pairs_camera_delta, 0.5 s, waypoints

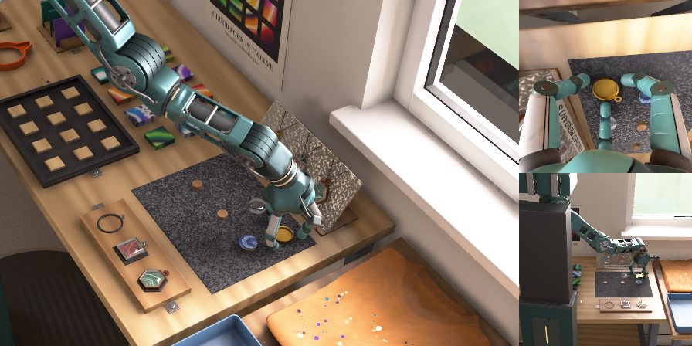R 48 118 1738, -7 72 69, -100 -5 -5, 56, tips 0 -36 152, 31 18 152, -32 18 152. Base. Camera 1300, 7 -72 -69

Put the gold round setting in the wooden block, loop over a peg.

position x=+0 y=+1 z=+1 rotation rx=-0.1 ry=+0.0 rz=+0.0 grip=-17 thumb thumb_x=+0 thumb_y=+11 thumb_z=+0 index index_x=-9 index_y=-5 index_z=+0 middle middle_x=+9 middle_y=-5 middle_z=+0 | base forward=+0 left=+0 turn_left=+0.0
